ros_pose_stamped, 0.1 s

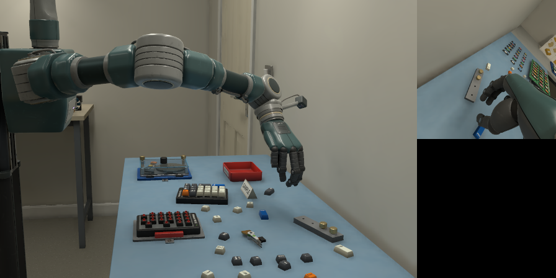R 644 -296 946, 1 0 -100, 22 -98 0, 23, tips 15 28 125, 24 66 125, 7 66 126, -10 40 66, -21 39 59. Base. Camera 296 -1285 1246, 15 97 -20, 99 -15 1
pose: {position: {x: 0.6438, y: -0.2962, z: 0.9461}, orientation: {x: -0.994, y: -0.110, z: -0.007, w: 0.000}}
gripper: {position: 0.0233}
thumb: {thumb_x: 0.0147, thumb_y: 0.0276, thumb_z: 0.1247}
index: {index_x: 0.0241, index_y: 0.0656, index_z: 0.1253}
middle: {middle_x: 0.0067, middle_y: 0.0661, middle_z: 0.1257}
ring: {ring_x: -0.0098, ring_y: 0.0404, ring_z: 0.0659}
little: {little_x: -0.0214, little_y: 0.0395, little_z: 0.0595}
base: {forward: 0.0000, left: 0.0000, turn_left: 0.000}

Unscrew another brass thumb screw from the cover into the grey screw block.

pose: {position: {x: 0.6186, y: -0.2411, z: 0.9464}, orientation: {x: -0.996, y: 0.090, z: -0.002, w: -0.001}}
gripper: {position: 0.0232}
thumb: {thumb_x: 0.0148, thumb_y: 0.0269, thumb_z: 0.1246}
middle: {middle_x: 0.0067, middle_y: 0.0666, middle_z: 0.1257}
little: {little_x: -0.0213, little_y: 0.0395, little_z: 0.0597}
base: {forward: -0.0001, left: 0.0001, turn_left: 0.000}
